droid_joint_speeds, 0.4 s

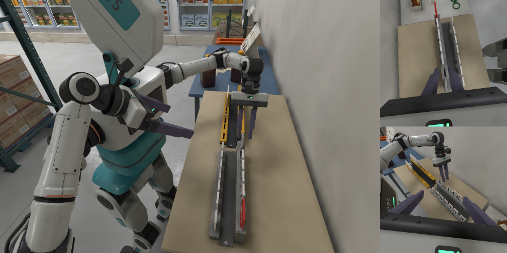R joints 89 46 -27 137 -74 89 39, 310 -67 384, 40 68 -61, 85 -53 -2, 128. L joints 97 55 -80 106 -73 82 -21, 464 167 200, 11 -39 -91, -96 -29 0, 30. Torso joints 369. Base. Camera 575 -461 734, -38 68 -62, 89 46 -3

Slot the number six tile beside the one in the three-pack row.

[0.00, 0.00, 0.00, 0.00, 0.00, 0.00, 0.00, 0.00, 0.03, -0.68, -0.07, -0.33, -0.15, -0.14, 0.32, 0.77, 0.000, 0.000, 0.000, 0.000]
